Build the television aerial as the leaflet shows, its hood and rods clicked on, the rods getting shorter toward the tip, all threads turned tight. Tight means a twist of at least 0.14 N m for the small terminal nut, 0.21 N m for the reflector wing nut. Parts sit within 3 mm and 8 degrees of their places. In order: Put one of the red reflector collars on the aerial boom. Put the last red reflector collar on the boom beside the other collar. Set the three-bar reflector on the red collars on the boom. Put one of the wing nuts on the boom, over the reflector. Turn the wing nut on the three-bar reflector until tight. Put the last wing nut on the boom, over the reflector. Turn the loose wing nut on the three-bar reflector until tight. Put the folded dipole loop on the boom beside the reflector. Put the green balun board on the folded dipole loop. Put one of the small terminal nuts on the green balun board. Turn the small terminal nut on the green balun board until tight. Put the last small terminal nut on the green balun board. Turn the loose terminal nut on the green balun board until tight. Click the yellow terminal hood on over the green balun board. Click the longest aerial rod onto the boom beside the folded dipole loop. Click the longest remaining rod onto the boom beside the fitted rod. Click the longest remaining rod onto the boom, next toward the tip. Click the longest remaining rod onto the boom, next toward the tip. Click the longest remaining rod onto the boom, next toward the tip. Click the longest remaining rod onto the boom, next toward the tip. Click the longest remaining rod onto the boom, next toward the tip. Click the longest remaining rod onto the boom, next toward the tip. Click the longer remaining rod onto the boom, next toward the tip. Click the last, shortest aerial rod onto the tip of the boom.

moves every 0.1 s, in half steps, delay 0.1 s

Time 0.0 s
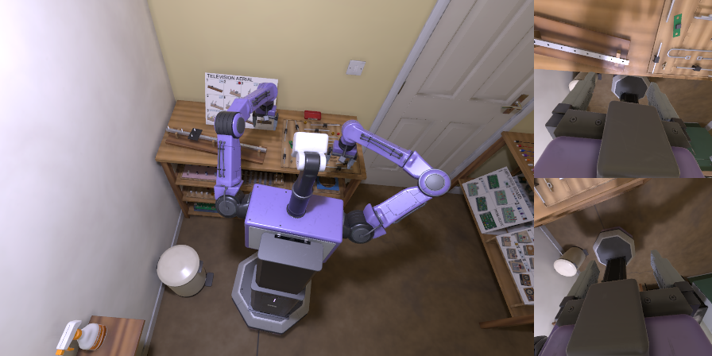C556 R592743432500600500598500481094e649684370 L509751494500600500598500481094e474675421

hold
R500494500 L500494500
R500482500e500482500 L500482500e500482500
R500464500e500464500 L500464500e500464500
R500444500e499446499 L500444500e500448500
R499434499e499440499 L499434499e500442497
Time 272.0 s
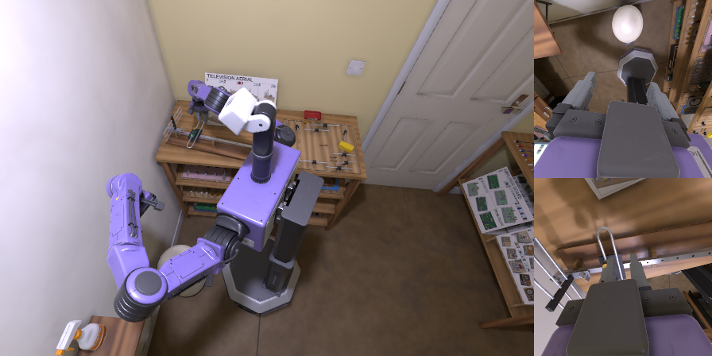C556 R428774525500600500598500478026e461680458 L402730354500600500541500591094e436663278

R673484538e542448526
R673484538e545454535
R675484540e547458540
R676484538499500499500e552464545
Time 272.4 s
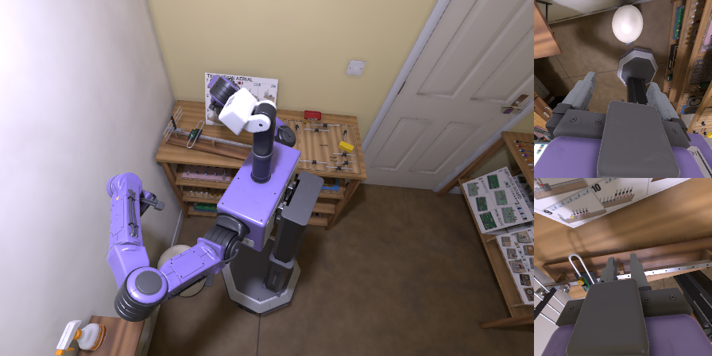C556 R454771531499600501597501477026e467670461 L402730354500600500541500591094e436663278

R673486538e556470549
R673486538e560474553
R672484537e563478556
R673484538500502500503e567484558
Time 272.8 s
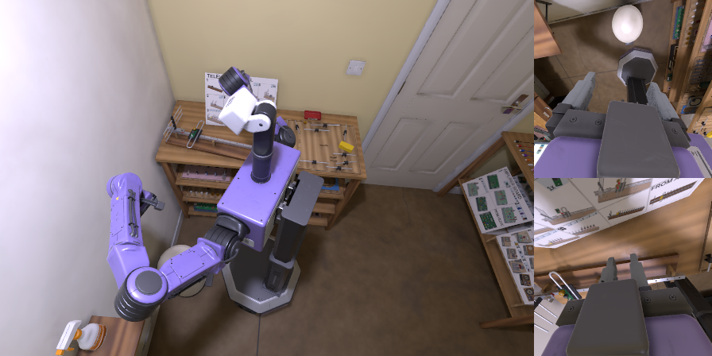C556 R481769537499600500597501477026e476665469 L402730354500600500541500591094e436664278

R673484538
R673486538
R673486538
R671490538
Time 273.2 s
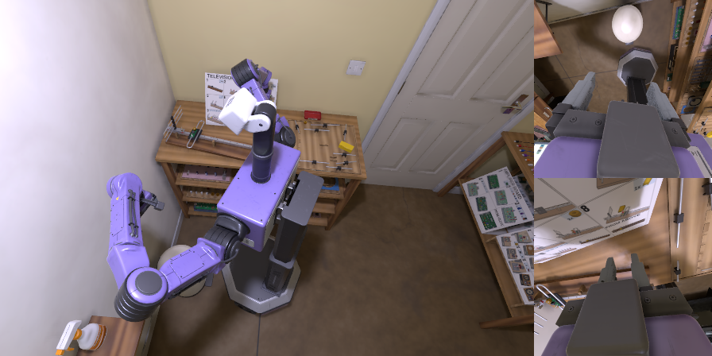C556 R508766544499600500597501477029e488663479 L402730354500600500541500591094e436664278

R672502537e584520564
R671518538e588534568
R666540537500502497500e592548569
R659562538e601562570
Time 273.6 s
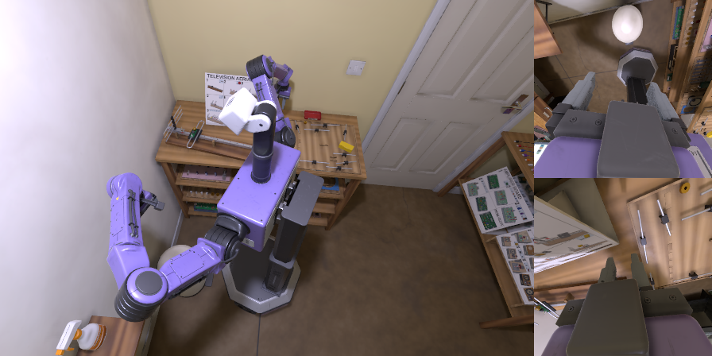C556 R535766550499600500597501477029e502665489 L402730354500600500541499591094e436664278

R651582535e602576565
R641598533
R632608530
R621610527
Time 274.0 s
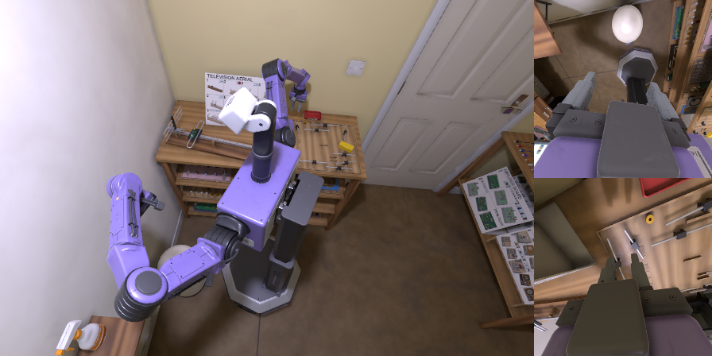C556 R559777555499600499597500476029e518675500 L402730354500600500541499591094e436663278

R592598520
R558580514
R528552509
R511530506
